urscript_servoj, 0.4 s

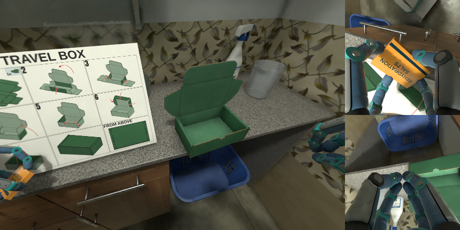R joints 20 35 -41 144 23 -114 9, 318 -197 177, 41 0 -91, 52 82 24, 7, tips 0 -10 123, 10 0 127, 0 10 123, -10 0 123. L joints -34 53 3 129 67 -70 5, 194 371 72, 13 -38 -91, -97 12 -19, 45, tips 0 28 123, 42 0 123, 0 -30 123, -41 0 123. Torso joints 615. Base. Head 12 42. Camera 157 18 356, 73 16 -67, 21 -98 0
servoj([0.3440, 0.6105, -0.7235, 2.5089, 0.3975, -1.9961, 0.1540]) # right
rq_move(241) # right
set_thumb([0.000, -0.010, 0.123]) # right
set_index([0.010, 0.000, 0.127]) # right
set_middle([0.000, 0.010, 0.123]) # right
set_ring([-0.010, 0.000, 0.123]) # right
servoj([-0.6017, 0.9299, 0.0496, 2.2463, 1.1716, -1.2233, 0.0864]) # left
rq_move(164) # left
set_thumb([0.000, 0.028, 0.123]) # left
set_index([0.042, 0.000, 0.123]) # left
set_middle([0.000, -0.030, 0.123]) # left
set_ring([-0.041, 0.000, 0.123]) # left
set_torso([0.615])
set_base([0.000, 0.000, 0.0000])
set_head([0.2106, 0.7328])

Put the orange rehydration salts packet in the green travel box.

servoj([0.3414, 0.6117, -0.7250, 2.5067, 0.3951, -1.9910, 0.1530]) # right
set_thumb([0.000, -0.011, 0.123]) # right
set_index([0.009, 0.000, 0.127]) # right
servoj([-0.3145, 0.8008, -0.1995, 2.3132, 0.9498, -1.3663, 0.3515]) # left
rq_move(195) # left
set_thumb([0.000, 0.017, 0.119]) # left
set_index([0.024, -0.001, 0.120]) # left
set_middle([0.001, -0.013, 0.117]) # left
set_ring([-0.024, -0.001, 0.119]) # left
set_torso([0.617])
set_base([0.000, 0.000, 0.0001])
